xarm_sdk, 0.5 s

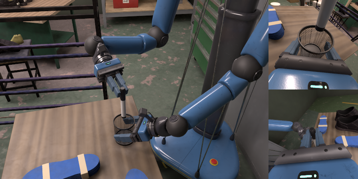R 544 -130 235, 31 88 -35, 94 -34 0, 19. L 549 -128 50, 31 -86 -41, -94 -34 0, 82. Camera 986 296 728, -60 -50 -62, -63 77 -1
right.set_servo_cartesian([543.9, -129.5, 235.4, -180.0, -69.7, 70.4])
right.set_gripper_position(171)
left.set_servo_cartesian([549.5, -128.4, 50.2, -179.9, -66.0, -70.3])
left.set_gripper_position(743)

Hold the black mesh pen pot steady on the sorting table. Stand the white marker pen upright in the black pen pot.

right.set_servo_cartesian([545.2, -129.0, 160.8, -177.9, -69.5, 67.8])
right.set_gripper_position(82)
left.set_servo_cartesian([549.5, -128.4, 50.0, -180.3, -66.0, -69.9])
left.set_gripper_position(672)
